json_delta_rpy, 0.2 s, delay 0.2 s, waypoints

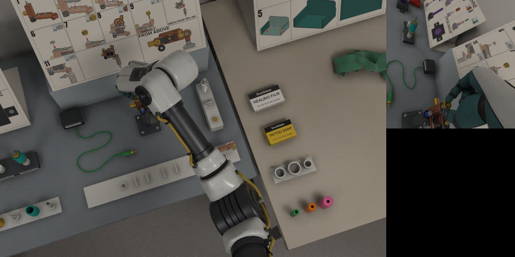R 580 -435 220, 0 0 -100, 91 40 0, 2, tips 13 35 125, 16 59 126, 7 45 69, -10 41 63, -22 41 56. Base. Camera 200 -209 1327, 19 -22 -96, -75 -66 0

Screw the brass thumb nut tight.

{"arm": {"position": {"x": -1.3, "y": 1.3, "z": 0.5}, "rotation": {"roll": 0.2, "pitch": 0.1, "yaw": -0.6}, "thumb": {"thumb_x": 3.5, "thumb_y": -2.5, "thumb_z": 0.0}, "index": {"index_x": -0.9, "index_y": 2.5, "index_z": 0.0}, "middle": {"middle_x": 0.0, "middle_y": -0.1, "middle_z": -0.9}, "ring": {"ring_x": -0.1, "ring_y": 0.0, "ring_z": -1.8}, "little": {"little_x": 0.3, "little_y": 0.0, "little_z": -1.3}}}
